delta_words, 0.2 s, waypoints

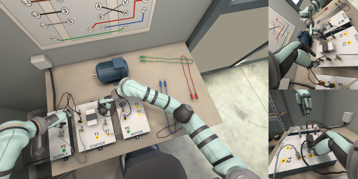R -121 676 105, -18 69 -70, -97 1 26, 1, tips 13 30 105, 13 49 105, 5 38 52. L -260 603 61, 0 100 1, -67 0 -74, 10, tips 13 -23 104, 13 -55 106, 6 -37 62. Base. Camera 781, 6 94 33, 100 -6 0

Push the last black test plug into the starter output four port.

R down 4 near 3 close 1t502514495i503485494m500500500 L right 0 close 1t500500500i500500500m500500500
